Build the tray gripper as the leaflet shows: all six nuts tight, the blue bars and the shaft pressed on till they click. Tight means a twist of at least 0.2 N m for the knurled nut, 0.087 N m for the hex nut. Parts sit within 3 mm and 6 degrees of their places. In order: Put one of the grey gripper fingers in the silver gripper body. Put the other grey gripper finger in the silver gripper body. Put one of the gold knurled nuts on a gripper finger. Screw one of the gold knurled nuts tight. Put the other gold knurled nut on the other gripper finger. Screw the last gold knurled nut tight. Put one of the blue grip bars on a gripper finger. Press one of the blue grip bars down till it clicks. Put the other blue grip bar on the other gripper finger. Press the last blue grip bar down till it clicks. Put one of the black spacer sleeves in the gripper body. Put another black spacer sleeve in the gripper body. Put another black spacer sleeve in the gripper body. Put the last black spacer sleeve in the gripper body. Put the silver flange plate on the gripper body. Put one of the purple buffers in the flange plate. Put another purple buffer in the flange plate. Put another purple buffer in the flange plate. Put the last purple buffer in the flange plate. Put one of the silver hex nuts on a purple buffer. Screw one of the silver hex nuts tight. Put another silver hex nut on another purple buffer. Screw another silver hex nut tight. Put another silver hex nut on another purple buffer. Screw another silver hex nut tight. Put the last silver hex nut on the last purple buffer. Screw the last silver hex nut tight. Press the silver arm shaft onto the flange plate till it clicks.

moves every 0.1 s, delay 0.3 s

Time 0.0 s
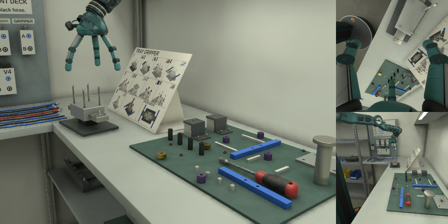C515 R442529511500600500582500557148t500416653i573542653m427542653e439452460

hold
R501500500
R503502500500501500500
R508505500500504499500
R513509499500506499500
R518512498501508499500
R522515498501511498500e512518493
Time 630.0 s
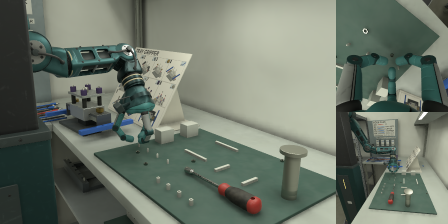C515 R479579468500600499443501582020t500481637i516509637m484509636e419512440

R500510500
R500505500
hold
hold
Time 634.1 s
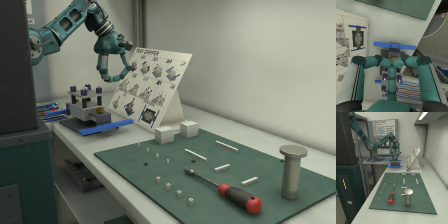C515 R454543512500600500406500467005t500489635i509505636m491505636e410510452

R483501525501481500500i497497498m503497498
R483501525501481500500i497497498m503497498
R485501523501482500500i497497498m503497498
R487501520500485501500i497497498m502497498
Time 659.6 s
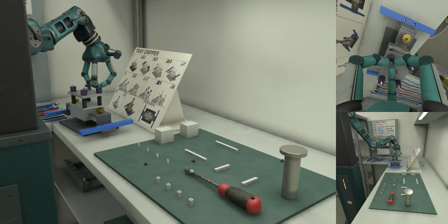C515 R439551534499600499420499440014t500485636i512507637m487508637e406505463

hold
hold
R500500499t500505500i495497500m504498500
hold
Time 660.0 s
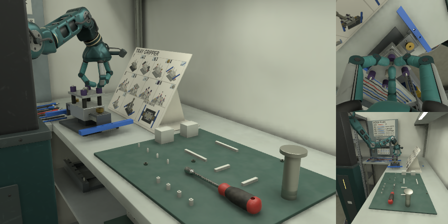C515 R440551534500600500444500417014t500485636i512507637m487508636e408507459

Rt500505500m504498500
Rt500499500m504498500
R499501500500501500500i500500499m504498500
R499501500500505500500i500500499m504498500
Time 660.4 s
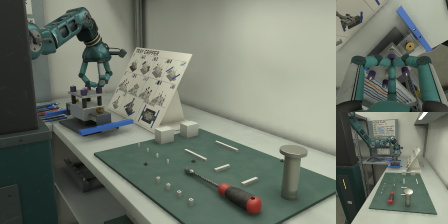C515 R440551534500600500444500417007t500488637i509505637m490506636e408508458

R499501500499523500500t500503499i496498498m502499498
R500501500499544500500t500505497i494497496m503498496
R501501500500555500500
R500501500500558500500
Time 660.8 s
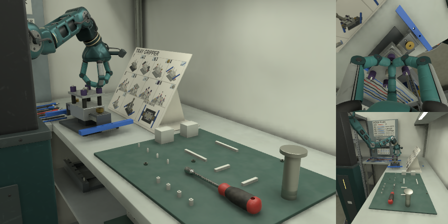C515 R439551534500600500439500421005t500487637i509505637m492505637e408508458

R500501500499559500500t500504498i495497497
R500501500499559500500
R500501500499558499500
R500501500499558500500
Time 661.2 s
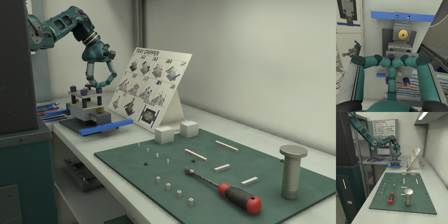C515 R439551534499600500401499486005t500488636i508505636m491505636e406503466

R501500499500553500500
R501501499500548500500
R501500499499537500500
R500500498499520500500
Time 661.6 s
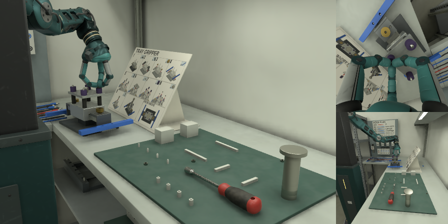C515 R439551534499600500423499564005t500488636i508505636m491505636e409490480

hold
Ri495498496m505497497
R500501498501500501500i494498496
Ri494499496
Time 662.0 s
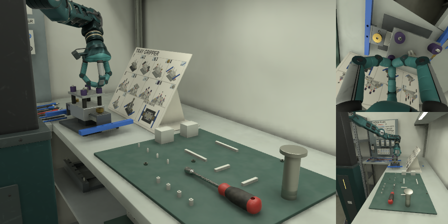C515 R439551534501600499456501590005t500489636i508505637m490506637e414476489

Ri494499496
Rt500502499i494499496
Rt500501499i497499498m503498498
Rt500501500i499500500m501500500
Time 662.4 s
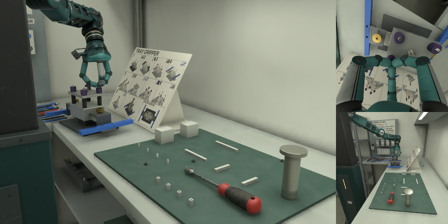C515 R439551534500600500457500590005t500489636i508505637m490506637e414476489

R500502499500491500500t500499500i501500500m499500500
R501502499500474500500t500498500i502501500m499501500
R500501500501460500500t500496500i502501500m498501500
R499501500501451501500t500496500i503502500m497502500
R499501500501444500500t500498500
R500501500501441500500i503502500
